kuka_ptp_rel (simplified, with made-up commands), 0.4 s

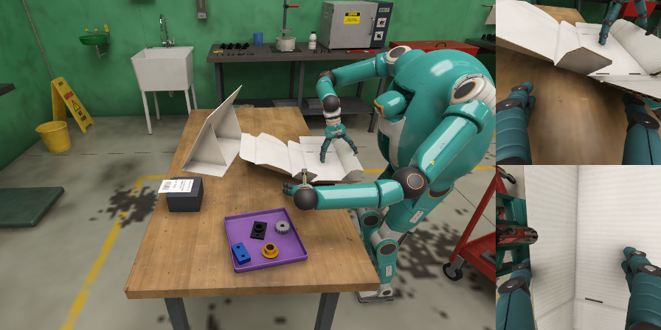R joints 65 42 -68 115 82 -82 83, 293 -42 837, -24 18 -96, 97 3 -23, 126, tips 0 -75 146, 12 74 147, -12 74 147. L joints 46 35 -20 51 103 -95 -5, 487 185 829, -19 -85 -49, -98 19 6, 126, tips 0 75 145, 12 -74 147, -12 -74 147. Torso joints 484. Base. Camera 710 1049 1495, -1 -84 -54, -100 2 -2

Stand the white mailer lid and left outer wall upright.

R: PTP_REL {A1 0.05, A2 -0.09, A3 -0.03, A4 0.09, A5 -0.07, A6 -0.04, A7 0.20}
L: PTP_REL {A1 5.86, A2 -5.60, A3 -2.73, A4 -6.62, A5 -2.25, A6 -1.04, A7 -1.96}
